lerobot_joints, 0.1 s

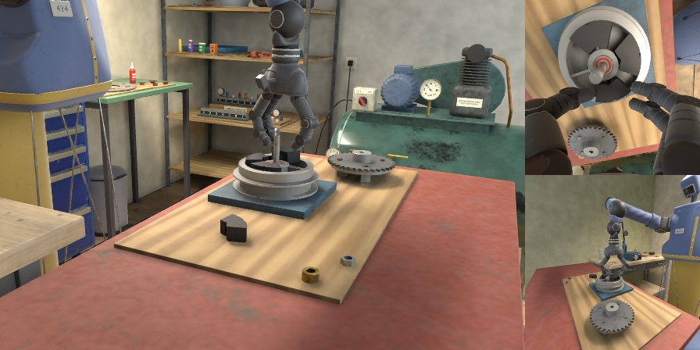R joints 112 31 -125 100 -65 14 7, 798 -189 116, 1 0 -100, -86 51 -1, 56, tips 0 -40 164, 15 38 166, -15 39 166. Torso joints 716. Camera 1045 -1259 374, -25 92 -29, 96 27 3
{"j1.pos": 112.4, "j2.pos": 30.7, "j3.pos": -124.5, "j4.pos": 99.8, "j5.pos": -64.6, "j6.pos": 14.4, "j7.pos": 7.2, "grip.pos": 37, "thumb_x.pos": 0.0, "thumb_y.pos": -40.0, "thumb_z.pos": 164.3, "index_x.pos": 15.2, "index_y.pos": 38.1, "index_z.pos": 165.8, "middle_x.pos": -15.2, "middle_y.pos": 38.8, "middle_z.pos": 166.2, "t1.pos": 715.7}

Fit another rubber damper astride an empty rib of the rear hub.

{"j1.pos": 112.8, "j2.pos": 30.7, "j3.pos": -124.3, "j4.pos": 99.8, "j5.pos": -65.1, "j6.pos": 15.0, "j7.pos": 7.1, "grip.pos": 37, "thumb_x.pos": 0.0, "thumb_y.pos": -39.3, "thumb_z.pos": 164.1, "index_x.pos": 15.2, "index_y.pos": 38.0, "index_z.pos": 165.9, "middle_x.pos": -15.2, "middle_y.pos": 38.7, "middle_z.pos": 166.1, "t1.pos": 715.6}
